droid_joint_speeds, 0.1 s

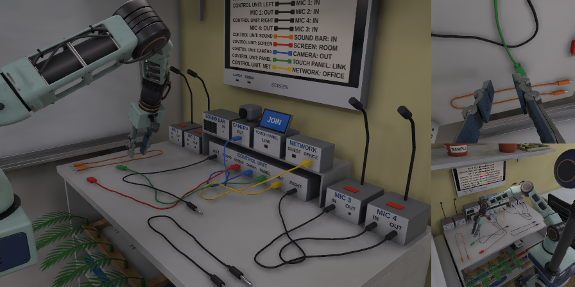R joints 7 64 56 85 -34 42 -46, 532 380 895, -4 46 -89, -100 -5 2, 36. Torso joints 369. Base. Camera -4 -707 1309, 59 74 -32, 78 -62 0

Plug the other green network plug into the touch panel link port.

[0.12, 0.29, 0.30, 0.01, -0.01, 0.15, -0.74, 0.74, 0.000, 0.000, 0.000, 0.00]
